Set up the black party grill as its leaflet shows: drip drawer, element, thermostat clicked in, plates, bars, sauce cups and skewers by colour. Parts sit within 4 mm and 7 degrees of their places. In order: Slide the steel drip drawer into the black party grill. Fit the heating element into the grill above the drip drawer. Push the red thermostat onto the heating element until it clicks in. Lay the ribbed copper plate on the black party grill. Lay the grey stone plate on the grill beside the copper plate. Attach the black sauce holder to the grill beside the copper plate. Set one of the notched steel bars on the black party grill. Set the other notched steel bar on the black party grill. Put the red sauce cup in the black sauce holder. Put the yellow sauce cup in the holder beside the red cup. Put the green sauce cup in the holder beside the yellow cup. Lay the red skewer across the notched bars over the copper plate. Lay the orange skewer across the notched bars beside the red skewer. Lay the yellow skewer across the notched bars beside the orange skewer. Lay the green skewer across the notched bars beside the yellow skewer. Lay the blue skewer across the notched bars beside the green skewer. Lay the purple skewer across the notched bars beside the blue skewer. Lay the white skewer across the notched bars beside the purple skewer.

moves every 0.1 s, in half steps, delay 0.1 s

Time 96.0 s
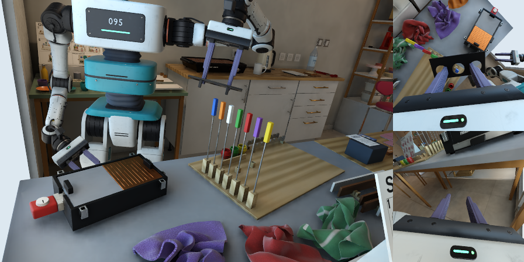C522 R425642454584539462446543427050e351580544 L514542436485596474404492527066e565506509

L419542459500528488500e481490414
L425558465503530488500e476492419
L436570474504530489500
L447582480507530488500
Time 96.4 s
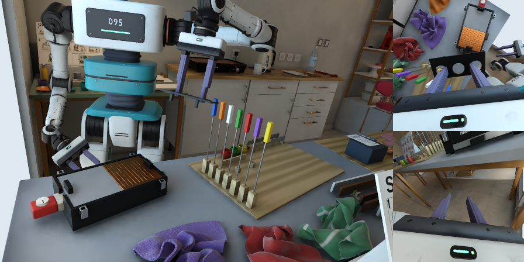C522 R425642454584539462446543427050e351580544 L497555428489597480412500548066e560505490

L458592489510528487500
L464596495512528488500
L473598498513526489500
L480598502512524491500
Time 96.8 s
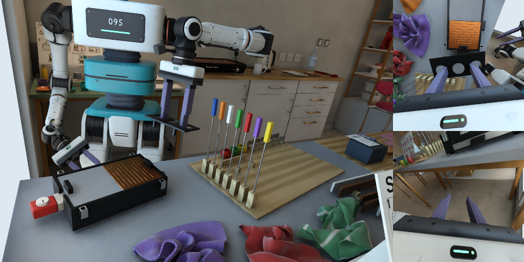C522 R425642454584539462446543427050e351580544 L490573426495599490423502564066e555509479

L485596505511522493500
L490588506510518494500e477524472
L494568503506512497500e484520484
L497544501e491514492
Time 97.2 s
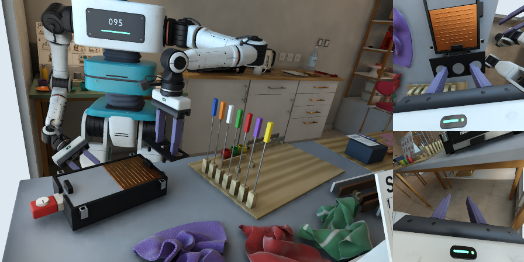C522 R425642454584539462446543427050e351580544 L487594427499600499434500575066e549517471

L499522502500502500500e497510498
L500506500e498504499
hold
hold
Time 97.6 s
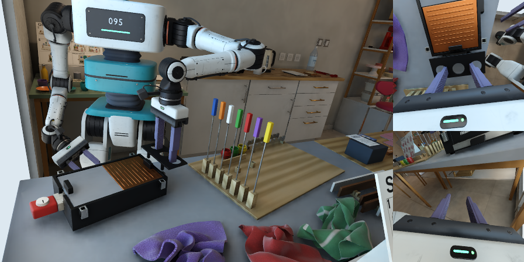C522 R425642454584539462447543427050e351580544 L486598427499600500435500576066e547519470

L500500500
L500504500498498499500
L500508500
L500510500
L500510500
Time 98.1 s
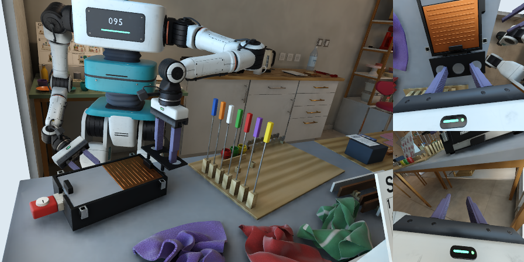C522 R425642454584539462447543427050e351580544 L486599427500600499434501576066e547519470

L500510500
L500510500
L500510500
L500510500
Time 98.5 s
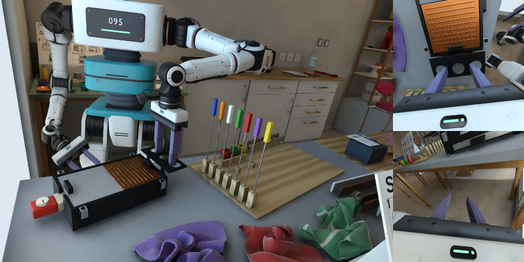C522 R425642454584539462447543427050e351580544 L486601427500600499434500576066e547520470

L500510500
L500510500
L500510500
L500510500
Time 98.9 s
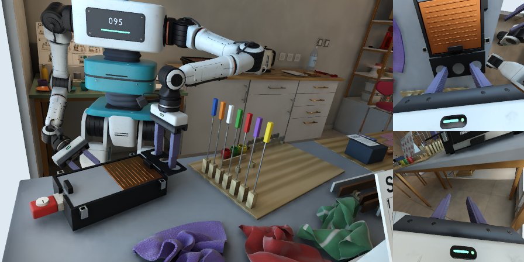C522 R425642454584539462447543427050e351580544 L486604427500600499434501576066e547521470

L500510500
L500510500500500500513
hold
hold
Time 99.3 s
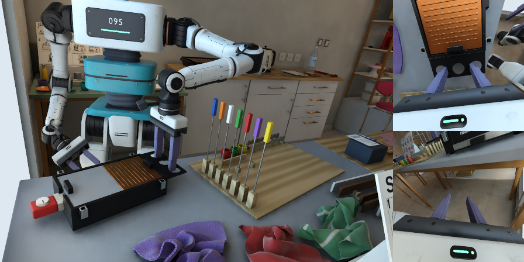C522 R425642454584539462447543427050e351580544 L486606427500600499434500576066e546522470

hold
hold
hold
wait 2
L500478500
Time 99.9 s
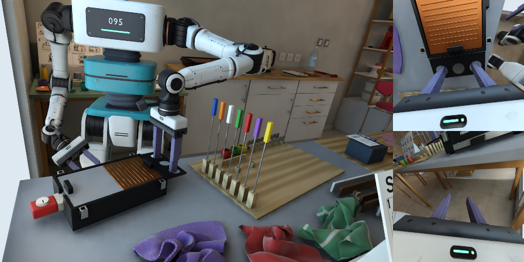C522 R425642454584539462447543427050e351580544 L486606427500600499434501576079e546522470

L502454501
L510432503496502502500
L518418506494504506500
L529410510491504507500
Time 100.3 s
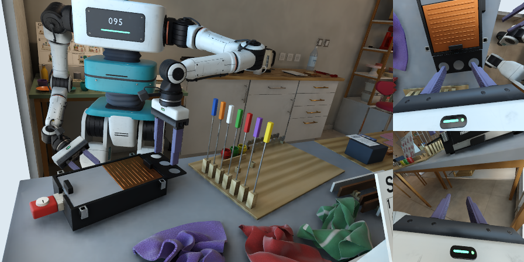C522 R425642454584539462447543427050e351580544 L488595427498600497435501576079e551517474

L535406511490506508500
L540404514490506508500
L542406516490506508500
L547410519490508508500
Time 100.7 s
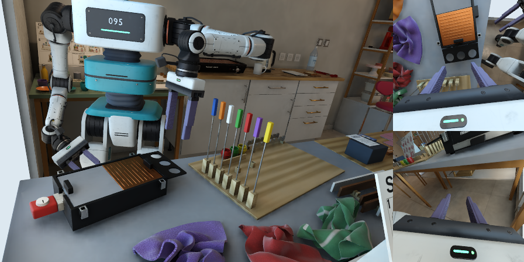C522 R425642454584539462447543427050e351580544 L496573430492599489438504579079e559510488

L551414521489508507460
L555418525489508507460
L563424528489508507460
L572438536491508507500
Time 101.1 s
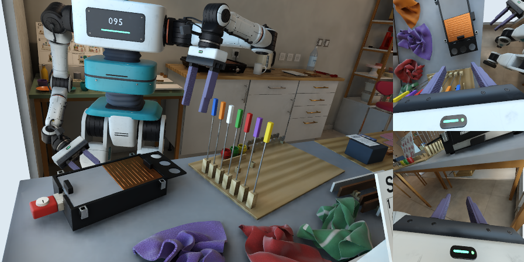C522 R425642454584539462447543427050e351580544 L508554435485597481443507582079e565507507

L580456542494508503500
L583484549497506498462
L584514554500506496500e498514590
L581536555502504492500e491518583
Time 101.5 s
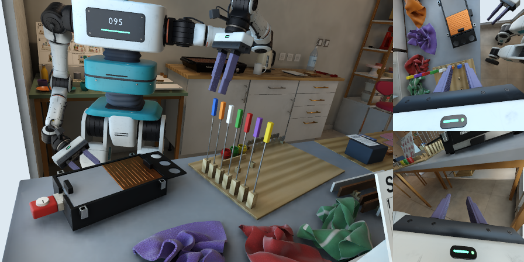C522 R425642454584539462447543427050e351580544 L523547444482596477447510584039e566508523

Re498502503 L580550554505502491500e487516576
L574558555506500490500e482508570
L570562555506500490500e479506567
L567566556508500491500
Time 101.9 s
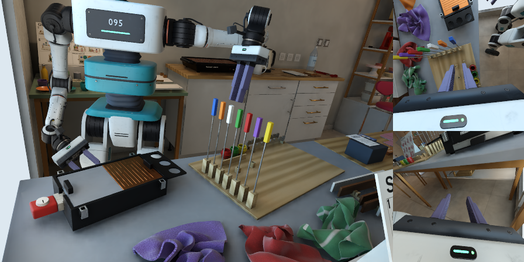C522 R425642454584539462446543427050e351580544 L541557456487597480449511586024e563512541

L567566556510498492500
L566564558510496492500
L567560560508496491500
L567556563509494493500e477502542
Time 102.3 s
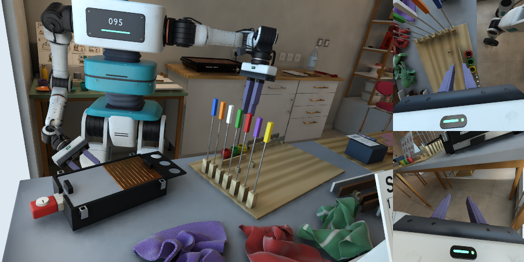C522 R425642454584539462447543427050e351580544 L557573471493599486449509586024e557511556

L566554565509494493500e479506536
L568550566509494493500
L569548569509494496500
L569548569509492496500
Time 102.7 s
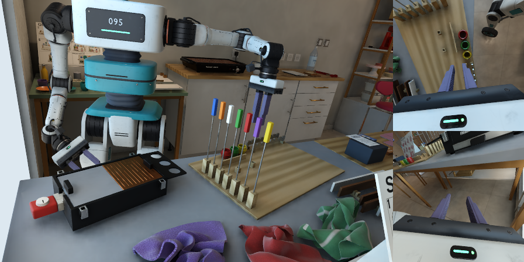C522 R425642454584539462447543427050e351580544 L570584483498600492446506584024e554511562

L569548569508492495500e488500512
L562548564506492497500e491506511
L555548556505492499500e499504502
L539544540505494499500e502504497
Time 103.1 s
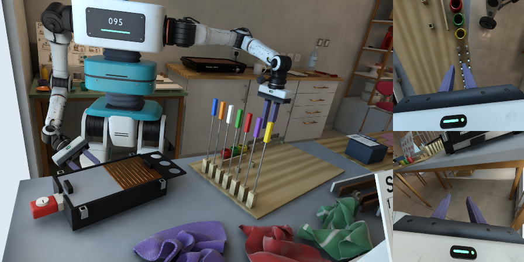C522 R425642454584539462447543427050e351580544 L586596500500600498441501580024e551511565

L520534521e502506497
L508518507
hold
L500500500
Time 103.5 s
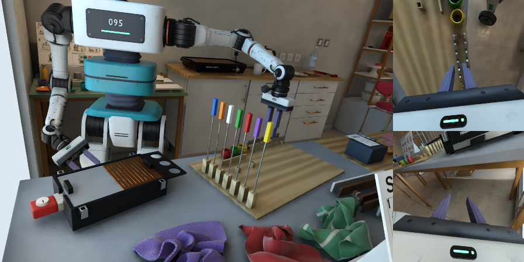C522 R425642454584539462446543427050e351581544 L591602504500600500439500579024e552512565

hold
L500502500
L498514499
L498526499
L499532497
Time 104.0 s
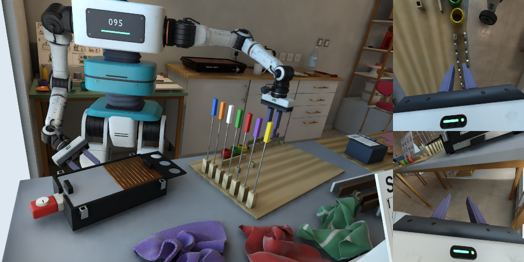C522 R425642454584539462447543427050e351581544 L591604505500600500439500579024e552512565

L499532497
L500528500
L499524502e504508493
L499514502e502508497
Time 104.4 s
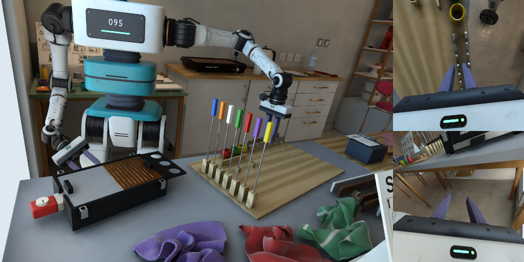C522 R425642454584539462447543427050e351581544 L590611504500600500439500579024e553514562

Le500504500
hold
L500500500500500500476
hold
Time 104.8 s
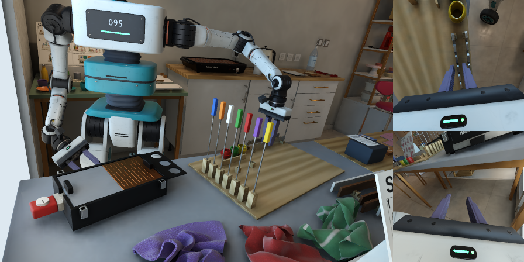C522 R425642454584539462446543427050e351581544 L590612504500600500439500579024e553514562

hold
hold
hold
hold
hold
